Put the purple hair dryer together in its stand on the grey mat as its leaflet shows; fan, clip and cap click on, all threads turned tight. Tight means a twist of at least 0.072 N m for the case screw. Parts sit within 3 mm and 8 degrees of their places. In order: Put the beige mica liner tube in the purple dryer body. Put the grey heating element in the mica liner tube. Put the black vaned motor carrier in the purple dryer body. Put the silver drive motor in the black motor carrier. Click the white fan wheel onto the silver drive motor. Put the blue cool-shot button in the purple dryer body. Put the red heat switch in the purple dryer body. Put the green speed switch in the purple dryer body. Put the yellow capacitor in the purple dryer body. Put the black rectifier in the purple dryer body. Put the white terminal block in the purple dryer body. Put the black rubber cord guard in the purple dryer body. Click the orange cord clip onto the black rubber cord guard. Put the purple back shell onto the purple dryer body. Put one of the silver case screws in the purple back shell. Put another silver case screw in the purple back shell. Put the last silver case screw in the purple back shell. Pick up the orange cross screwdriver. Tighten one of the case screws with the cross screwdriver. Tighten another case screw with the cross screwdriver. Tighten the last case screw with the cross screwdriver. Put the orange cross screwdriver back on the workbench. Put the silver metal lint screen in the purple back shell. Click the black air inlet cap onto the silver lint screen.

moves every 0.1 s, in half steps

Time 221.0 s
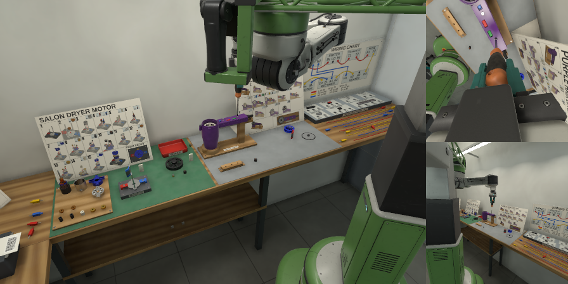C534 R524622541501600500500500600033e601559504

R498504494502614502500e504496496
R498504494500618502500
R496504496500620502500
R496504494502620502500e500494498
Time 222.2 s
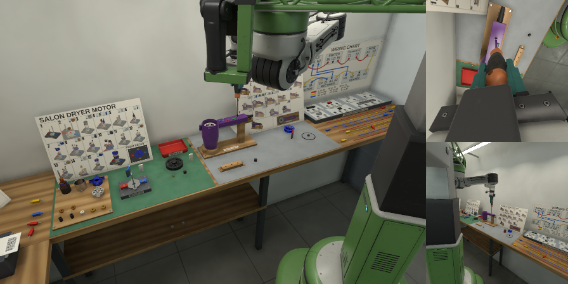C534 R521622539501600500573500431033e600555505

R500504502500510502500
hold
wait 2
R500498500
R502492500502496502500
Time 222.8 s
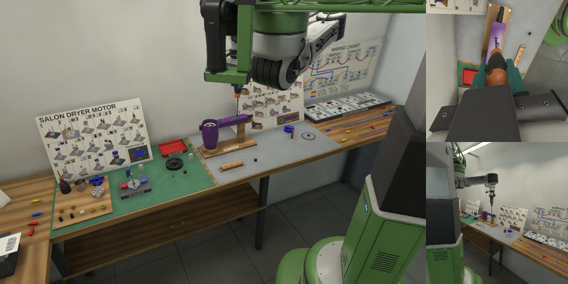C534 R522622539500600500572499430033e600555505

R504490498502456502500e508494492
R504492498502412500500e504498496
R506498498500388498500e504506498
R506500500500384500500
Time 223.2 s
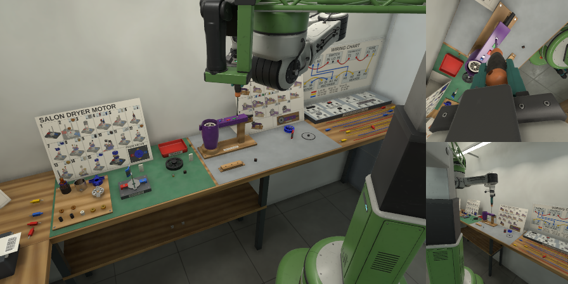C534 R522621539500600500597500476033e601555504

R506500502500384500500e504512498
R506500502500384500500
R504500502500384498500e500502500
R504500504500392498500
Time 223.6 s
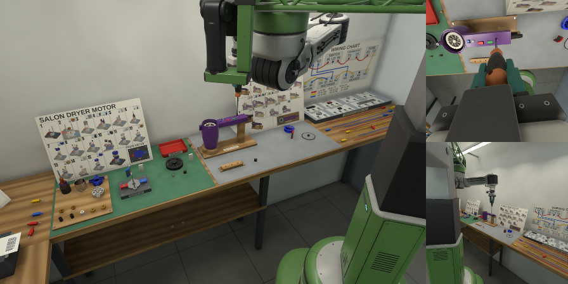C534 R524622539500600500582500557033e602557503

R502504502500430500500
R502506500500482500500
R500506498500542500500
R496506498500588500500e498496502
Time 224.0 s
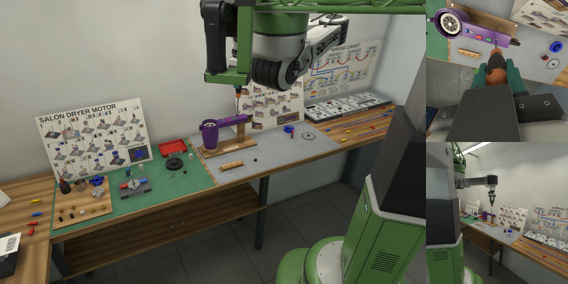C534 R524622539500600500571500570033e602559503

R494504496500610500500
R494504498500610502500
R496504498502574502500e502498498
hold
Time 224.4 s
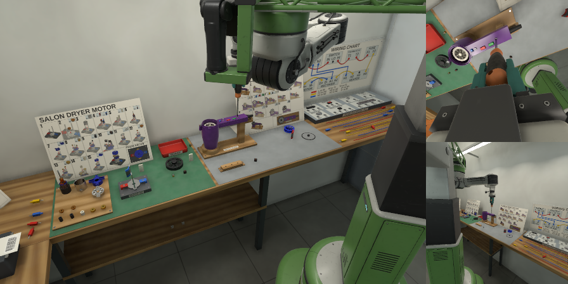C534 R523622539500600500599500512033e601557504

hold
hold
R500490500
R500480500500498500500
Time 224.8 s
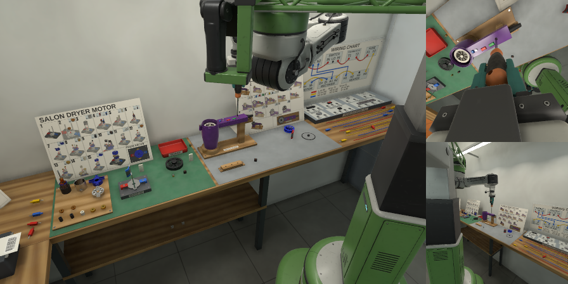C534 R523622539500600500600500510033e601557504

R500476500500456500500
R498478500500408500500
R494494498498384500500e496504504
R486496498498380500500
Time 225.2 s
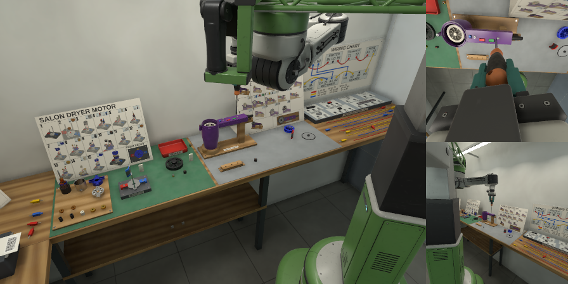C534 R522619538500600500573500568033e601557504

R482496496500380500500
R478496496500380500500e484508514
R472496495500380500500e482504516
R468496493500380500500e478504518
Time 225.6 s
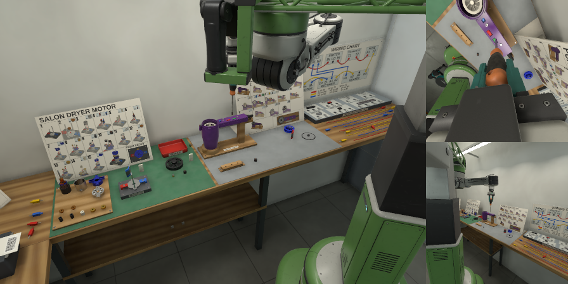C534 R517618538500600499495501600033e598558507

R468496493500380500500e474510521
R468496493500380500500e478512518
R466496493500380500500e476506518
R468496493500380500500e474508519
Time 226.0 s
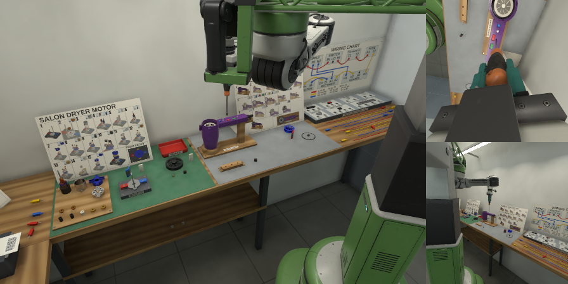C534 R510618536501600500420501560033e593560511

R470494493500380502500e480508514
R476494492500380502500e480506512
R480496492500380500500e484506510
R486496494500380500500e488512508
